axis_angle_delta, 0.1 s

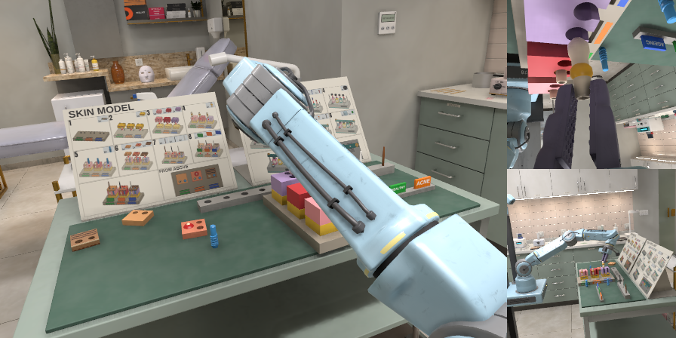R 654 -79 151, -43 -30 -85, 56 -83 1, 12. Camera -77 265 409, 89 -30 -34, -34 -94 -7

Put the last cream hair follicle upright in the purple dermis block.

position: 0.0 0.0 -0.1; rotation: -0.39 0.92 0.00 0.7; gripper: 0.7
